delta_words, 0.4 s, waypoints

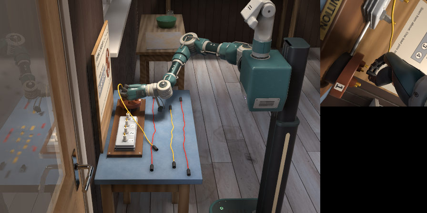R -187 885 1711, -67 18 72, -73 -1 -68, 9, tips 15 31 124, 24 55 126, 6 57 125, -10 43 56, -22 42 50. Base. Camera 1001, 0 49 87, 100 0 0

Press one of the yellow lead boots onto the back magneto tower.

R left 1 down 2 away 1 tipaway 0 close 9t502515495i498491497m500493497r500500500l500500500 B500500500
